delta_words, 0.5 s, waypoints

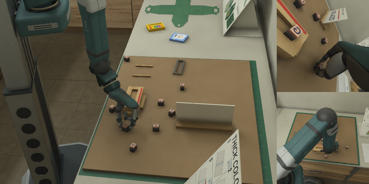R -99 925 1050, -14 92 -36, 93 0 -37, 11, tips 14 27 124, 15 63 126, 6 44 72. Base. Camera 960, -4 59 80, 100 6 0

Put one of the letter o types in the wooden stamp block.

R up 1 away 1 tipnear 10 ccw 10 tipleft 3 close 4t500502500i500498500m500500500
